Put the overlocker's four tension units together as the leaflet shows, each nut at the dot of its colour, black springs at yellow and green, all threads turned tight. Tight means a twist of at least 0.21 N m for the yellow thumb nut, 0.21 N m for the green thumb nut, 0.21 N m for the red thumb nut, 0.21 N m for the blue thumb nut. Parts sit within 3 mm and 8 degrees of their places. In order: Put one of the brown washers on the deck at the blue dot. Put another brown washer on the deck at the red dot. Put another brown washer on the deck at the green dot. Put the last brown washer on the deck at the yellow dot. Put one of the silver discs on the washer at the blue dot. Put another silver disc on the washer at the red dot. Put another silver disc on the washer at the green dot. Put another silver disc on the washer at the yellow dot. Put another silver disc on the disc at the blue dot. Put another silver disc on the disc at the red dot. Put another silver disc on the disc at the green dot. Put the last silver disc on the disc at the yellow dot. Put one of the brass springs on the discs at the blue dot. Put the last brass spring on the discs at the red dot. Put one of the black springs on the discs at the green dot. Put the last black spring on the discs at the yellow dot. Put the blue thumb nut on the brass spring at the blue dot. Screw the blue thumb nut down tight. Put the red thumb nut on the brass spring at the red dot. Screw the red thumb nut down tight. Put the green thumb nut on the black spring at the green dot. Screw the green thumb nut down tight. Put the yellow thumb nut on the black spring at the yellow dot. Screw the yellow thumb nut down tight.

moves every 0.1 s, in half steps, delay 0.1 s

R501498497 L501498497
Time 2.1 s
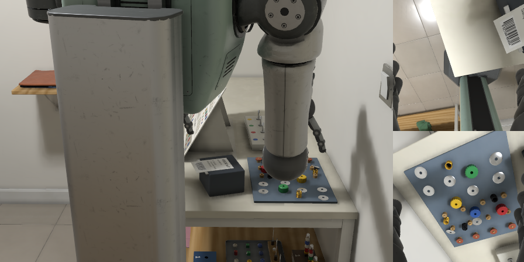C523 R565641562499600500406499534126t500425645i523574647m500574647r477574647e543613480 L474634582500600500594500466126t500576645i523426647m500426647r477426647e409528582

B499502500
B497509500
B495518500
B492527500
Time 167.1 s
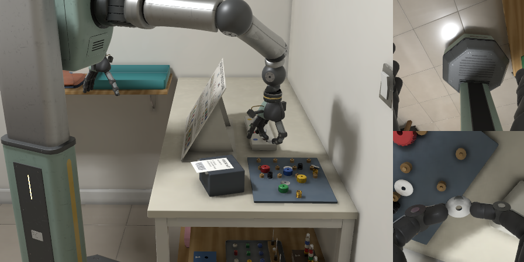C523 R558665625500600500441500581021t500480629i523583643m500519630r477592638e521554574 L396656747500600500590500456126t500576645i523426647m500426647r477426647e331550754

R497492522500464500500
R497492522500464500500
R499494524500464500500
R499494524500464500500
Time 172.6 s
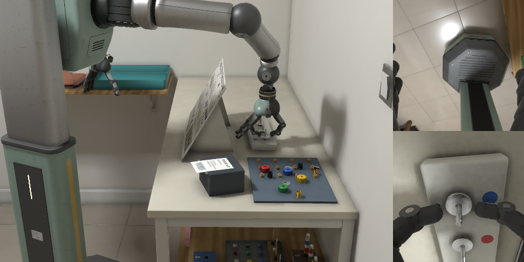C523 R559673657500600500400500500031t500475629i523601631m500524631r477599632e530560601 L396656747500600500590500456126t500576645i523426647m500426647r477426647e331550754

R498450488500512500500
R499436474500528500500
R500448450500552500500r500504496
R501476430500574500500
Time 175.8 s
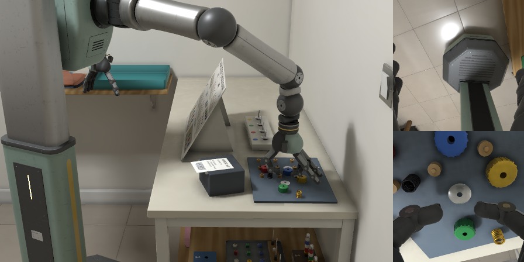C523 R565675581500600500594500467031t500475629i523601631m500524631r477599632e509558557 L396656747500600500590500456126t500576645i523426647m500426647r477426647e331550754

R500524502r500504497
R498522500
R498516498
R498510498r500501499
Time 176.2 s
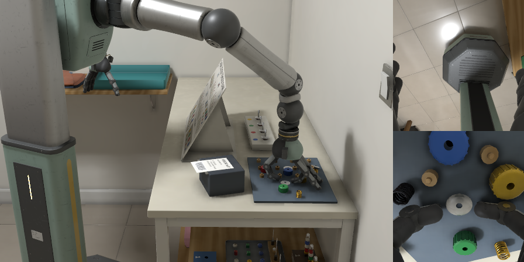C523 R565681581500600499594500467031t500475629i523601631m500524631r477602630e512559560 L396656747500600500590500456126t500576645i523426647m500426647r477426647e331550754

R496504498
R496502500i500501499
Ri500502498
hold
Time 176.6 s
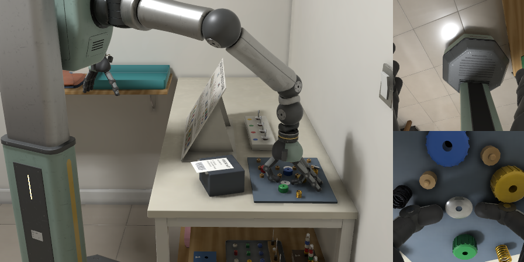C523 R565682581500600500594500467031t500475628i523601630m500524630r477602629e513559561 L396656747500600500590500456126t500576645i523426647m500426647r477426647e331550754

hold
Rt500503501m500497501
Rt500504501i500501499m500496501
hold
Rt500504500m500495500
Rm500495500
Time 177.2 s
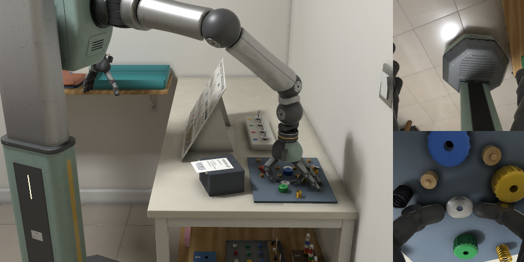C523 R565682581500600500594500467027t500477629i523601631m500522630r477602629e513559561 L396656747500600500590500456126t500576645i523426647m500426647r477426647e331550754

Rt500503500m500495500
Rt500503500m500495500
Rt500504500m500495500
Rt500500499m500498499r500499501
Rt500502499i500498502m500495498r500495504
R500498498t500502498i500495504r500494505
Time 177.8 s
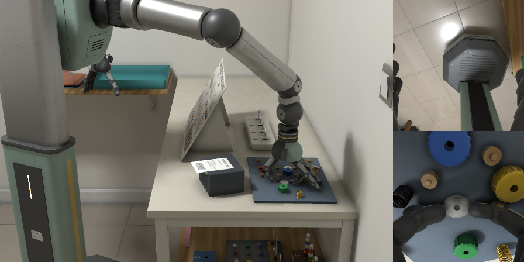C523 R565682581500600500594500467022t500478629i523601631m500518631r477602629e513559561 L396656747500600500590500456126t500576645i523426647m500426647r477426647e331550754

R498490498t500504499i500493505r500494505
R496482498i500493505r500494505
R496474498i500494505m500495498r500494505
R498466500i500493504r500493505
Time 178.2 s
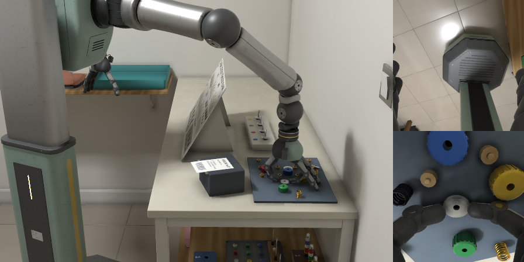C523 R565681581500600500594500467021t500478629i523596634m500517630r477597634e512559560 L396656747500600500590501456126t500576645i523426647m500426647r477426647e331550754

R498460500i500493504
R498468498i500496503r500498501
R498482498i500494503r500498501
Ri500495503r500497502
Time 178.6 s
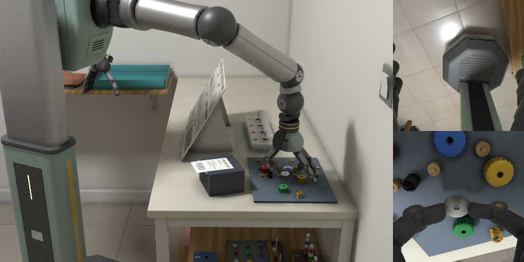C523 R565673581500600500594500467021t500478629i523588640m500517630r477590639e509557557 L396656747500600500590500456126t500576645i523426647m500426647r477426647e331550754

Ri500499500r500496502
Ri500498501r500496502
R498492500
R498482500r500497502
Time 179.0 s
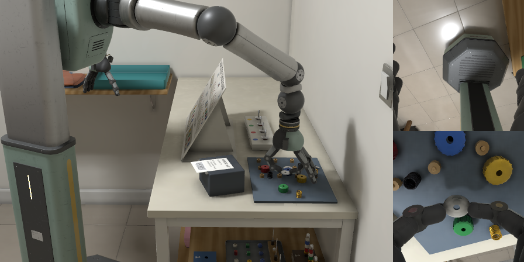C523 R565673581500600500594500467021t500478629i523585642m500517630r477586641e509557557 L396656747500600500590500456126t500576645i523426647m500426647r477426647e331550754

R496472506500494500500
R495464518500484500500
R495466528500474500500
R496476538500468500500e504498508
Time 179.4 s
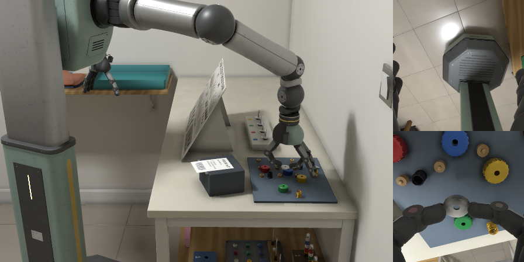C523 R565668583500600500596500472021t500478629i523583643m500517630r477583643e508555556 L396656747500600500590500456126t500576645i523426647m500426647r477426647e331550754

R496484540500464500500r500501499
R496490538500464500500
R495492536500464500500
R495494532500464500500r500499500
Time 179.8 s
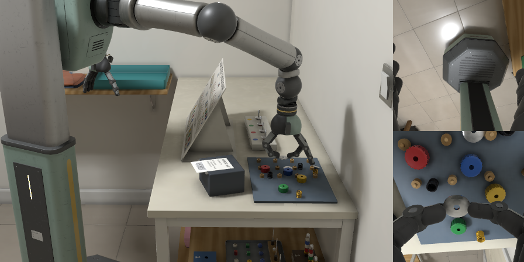C523 R564664591500600500600500498021t500478629i523583643m500517630r477583643e510554557 L396656747500600500590500456126t500576645i523426647m500426647r477426647e331550754

R495494530500464500500
R495494532500464500500
R495496528500464500500
R495496528502462500500
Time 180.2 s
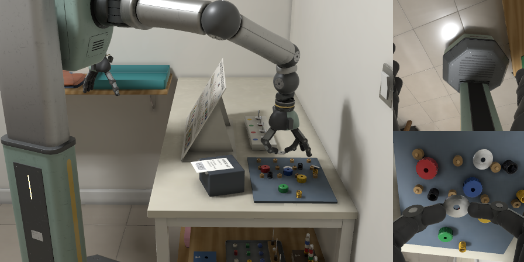C523 R564664599500600499597500525021t500478629i523583643m500517630r477582643e512553560 L396656747500600500590500456126t500576645i523426647m500426647r477426647e331550754

R495494528502462498500
R495494526500464498500
R495494526500464500500e511504516
R497496526500464500500e513506515
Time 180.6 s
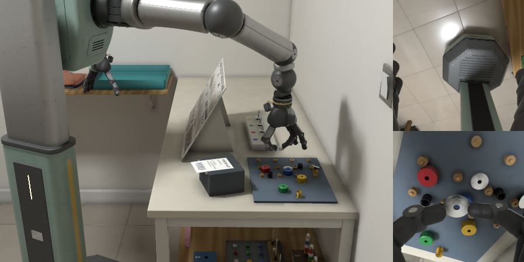C523 R563663605501600500586500551021t500478629i523583643m500517630r477582643e514553563 L396656747500600500590500456126t500576645i523426647m500426647r477426647e331550754

R497496526500464500500e513504515
R495496524500464500500
R495494524500464500500
R495494524500464500500
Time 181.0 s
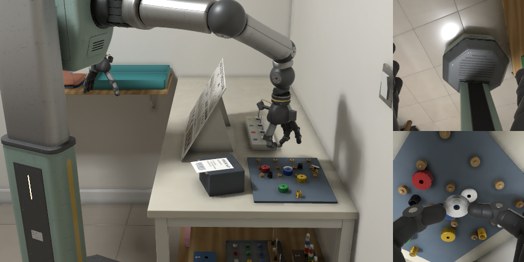C523 R563663611500600500569500573021t500478629i523583643m500517630r477582643e516553565 L396656747500600500590500456126t500576645i523426647m500426647r477426647e331550754

R497496524500464500500
R497496524500464500500
R495496524500464500500
R495494524500464500500
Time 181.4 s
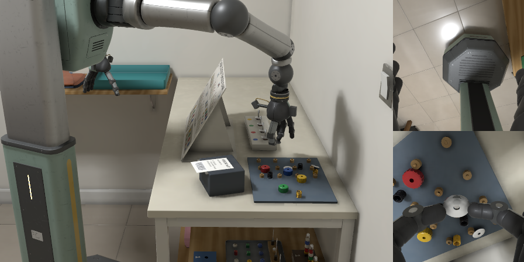C523 R562662616500600500547500589021t500478629i523583643m500517630r477582643e518553569 L396656747500600500590500456126t500576645i523426647m500426647r477426647e331550754

R497494524500464498500
R497496522500464498500
R495496522500464500500
R495494524500464500500
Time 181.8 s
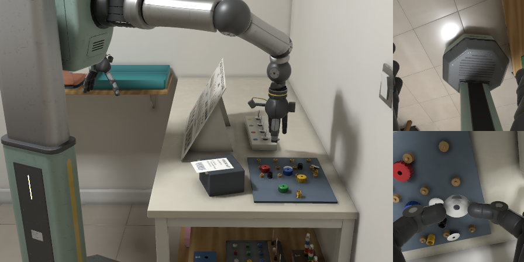C523 R562662622500600500521500598021t500478629i523583643m500517630r477582643e520553571 L396656747500600500590500456126t500576645i523426647m500426647r477426647e331550754

R497494524500464500500
R497496524500462500500
R495496524500464500500
R495496524500464500500
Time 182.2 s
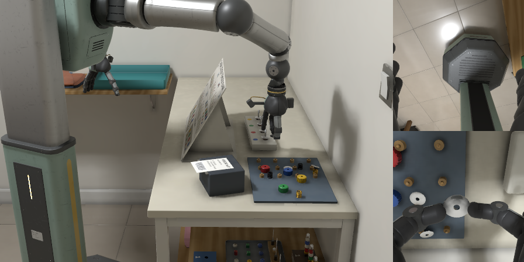C523 R562661627500600500493500600021t500478629i523583643m500517630r477582643e522554575 L396656747500600500590500456126t500576645i523426647m500426647r477426647e331550754

R495496522500464500500
R497494524500464500500
R497494526500464500500
R495496524500464500500
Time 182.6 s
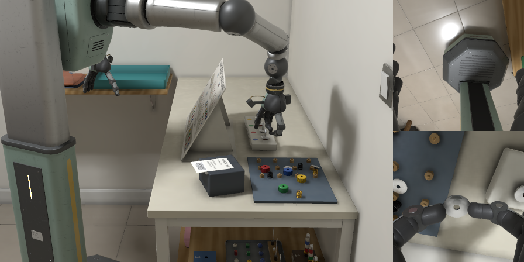C523 R561661633500600500466500594021t500478629i523583643m500517630r477582643e524555578 L396656747500600500590500456126t500576645i523426647m500426647r477426647e331550754

R495496524500462500500
R495494526500464498500
R495494526500464498500
R495494526500462500500
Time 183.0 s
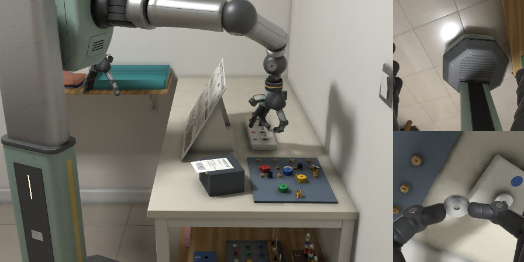C523 R561660638500600500442500581021t500478629i523583643m500517630r477582643e525555582 L396656747500600500590500456126t500576645i523426647m500426647r477426647e331550754

R497496526500464500500
R495496528500464500500
R495494528500464500500
R495494528500464500500
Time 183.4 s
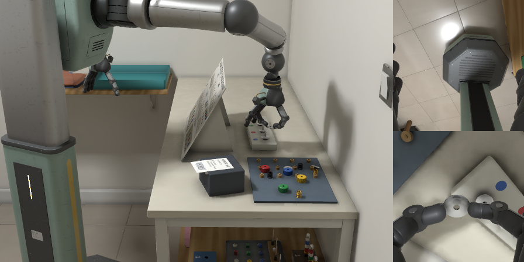C523 R560660644500600500421500562021t500478629i523583643m500517630r477582643e527556586 L396656747500600500590500456126t500576645i523426647m500426647r477426647e331550754

R495494530500464500500
R495494532500464500500e511498530
R495494534500464500500
R495494536500464498500
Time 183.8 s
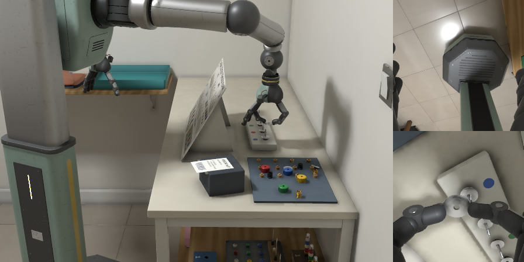C523 R560659651500600500407500537021t500478629i523583643m500517630r477582643e528557591 L396656747500600500590500456126t500576645i523426647m500426647r477426647e331550754

R494496538500464500500
R494494542500464500500
R494494550500470500500
R495496562500478500500
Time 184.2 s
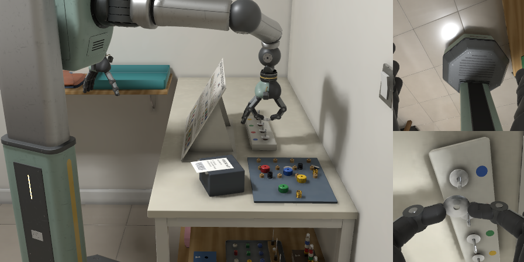C523 R559658659500600500401500515021t500478629i523583643m500517630r477582643e530557598 L396656747500600500590500456126t500576645i523426647m500426647r477426647e331550754

R493506562502488500500
R494524554
R495534536500498498500
R497530514e501504534
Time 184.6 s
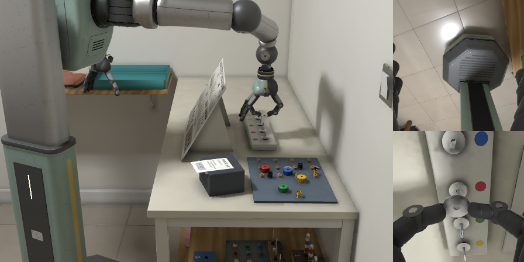C523 R558661673500600500400500500021t500478629i523583643m500517630r477582643e532559610 L396656747500600500590500456126t500576645i523426647m500426647r477426647e331550754

R498518502e501504516
Re500502508
hold
hold
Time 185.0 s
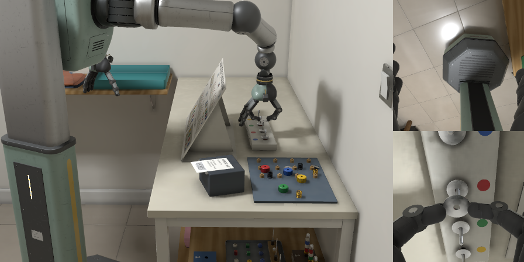C523 R558666675500600500400500499021t500478629i523583643m500517630r477582643e532560614 L396656747500600500590500456126t500576645i523426647m500426647r477426647e331550754

R496498498
R496500498
hold
R498502498
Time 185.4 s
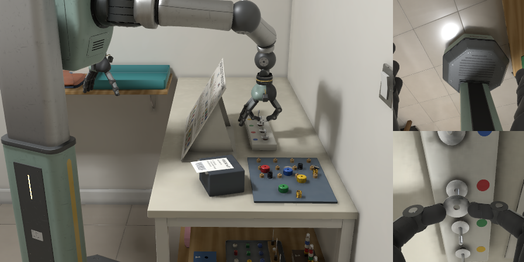C523 R558665675500600500400500499021t500478629i523583643m500517630r477582643e532560613 L396656747500600500590500456126t500576645i523426647m500426647r477426647e331550754

R498504498
R496504498
R498502500
R498502500
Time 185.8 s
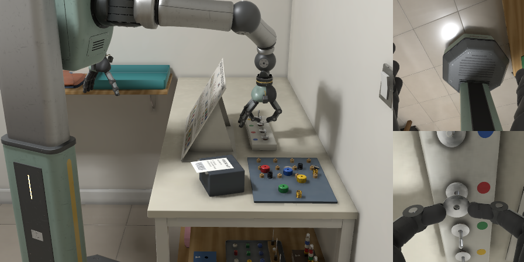C523 R558667675500600500400500500021t500478629i523583643m500517630r477582643e532561614 L396656747500600500590500456126t500576645i523426647m500426647r477426647e331550754

R498504500
hold
R498500498
hold
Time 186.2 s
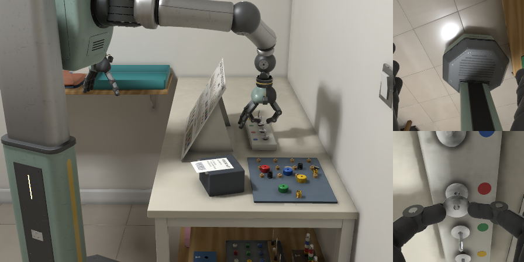C523 R558668675500600500400500499021t500478629i523583643m500517630r477582643e532561614 L396656747500600500590500456126t500576645i523426647m500426647r477426647e331550754

hold
hold
R496506498
R496514498
R498520500
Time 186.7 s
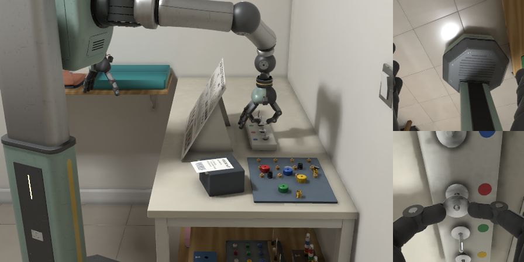C523 R558669675500600500400500500021t500478629i523583643m500517630r477582643e532561614 L396656747500600500590500456126t500576645i523426647m500426647r477426647e331550754

R498520500
R498514500
R498508498t500503499m500496498
R496502498t500501500m500499500
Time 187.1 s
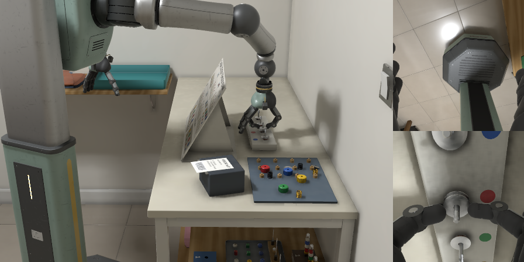C523 R558673675500600500400500499021t500478629i523583643m500517630r477582643e531563616 L396656747500600500590500456126t500576645i523426647m500426647r477426647e331550754

Rt500499500m500501500
hold
Rt500498500m500502500
Rt500496500i500508495m500505500r500508495
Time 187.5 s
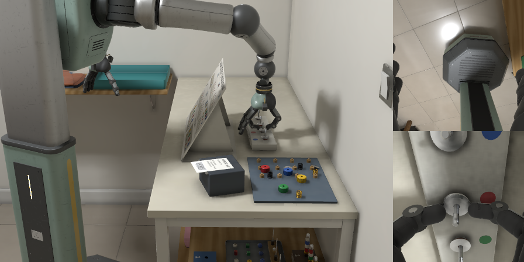C523 R558674675500600500400500499022t500478629i523583643m500517631r477582643e531563616 L396656747500600500590500456126t500576645i523426647m500426647r477426647e331550754

Rt500497500i500513491m500506500r500512492
Ri500513491r500513492
Ri500513491r500510494
Ri500509494m500501500r500507495
